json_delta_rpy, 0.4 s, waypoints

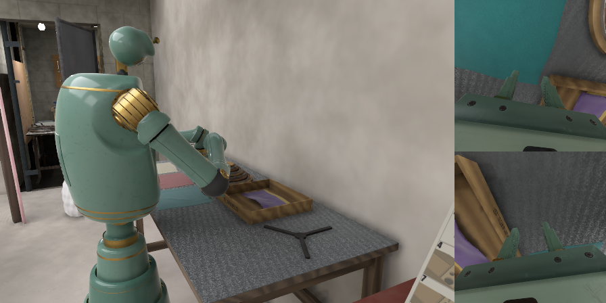R 377 -26 90, 0 0 -100, -100 4 0, 45. L 385 174 92, 0 1 -100, 100 -3 0, 45. Base. Camera -91 -1154 540, 41 89 -22, 91 -42 -1

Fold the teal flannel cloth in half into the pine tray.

{"right": {"position": {"x": -0.5, "y": 1.1, "z": 0.2}, "rotation": {"roll": -0.1, "pitch": 0.0, "yaw": 0.0}}, "left": {"position": {"x": -0.4, "y": 1.1, "z": 0.0}, "rotation": {"roll": -0.1, "pitch": -0.1, "yaw": 0.0}}, "base": {"forward": -19.4, "left": 42.9, "turn_left": -0.3}}
